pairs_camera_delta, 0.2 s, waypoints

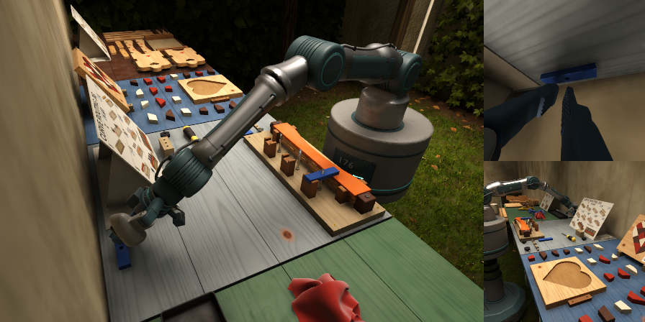R -282 172 692, -70 60 38, -13 42 -90, 12. Base. Camera 597, 3 -82 -58

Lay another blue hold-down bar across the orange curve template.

position x=-5 y=+12 z=+7 rotation rx=+0.1 ry=+0.3 rz=-0.5 | base forward=+0 left=+0 turn_left=+0.0
